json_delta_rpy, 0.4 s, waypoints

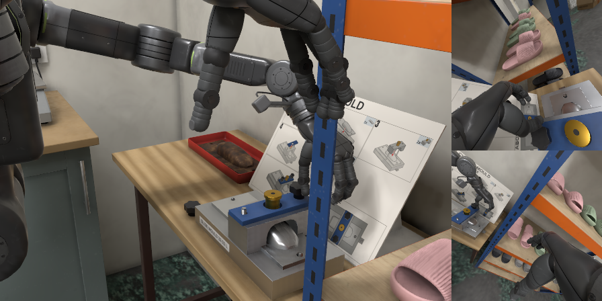R 250 -393 406, 0 0 -100, 100 0 0, 96, tips 15 -12 123, 21 106 124, 4 106 125, -13 107 122, -28 104 102. L 535 -107 135, -1 -1 -100, -37 93 0, 41, tips 32 -20 123, 24 -76 126, 6 -76 125, -10 -40 66, -22 -39 60. Base. Camera 63 -744 524, 37 85 -37, 92 -40 -1

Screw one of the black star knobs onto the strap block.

{"right": {"position": {"x": 2.2, "y": 1.5, "z": 0.0}, "rotation": {"roll": 0.0, "pitch": 0.1, "yaw": 0.0}}, "left": {"position": {"x": -38.8, "y": 10.2, "z": -6.1}, "rotation": {"roll": 0.5, "pitch": -0.6, "yaw": -0.5}, "grip": 0.62, "thumb": {"thumb_x": -30.1, "thumb_y": 19.3, "thumb_z": -0.8}, "index": {"index_x": 0.0, "index_y": 0.2, "index_z": 0.0}, "middle": {"middle_x": -0.8, "middle_y": -0.4, "middle_z": 0.8}, "little": {"little_x": 0.1, "little_y": 0.0, "little_z": 0.1}}, "base": {"forward": 0.6, "left": 0.2, "turn_left": 0.0}}
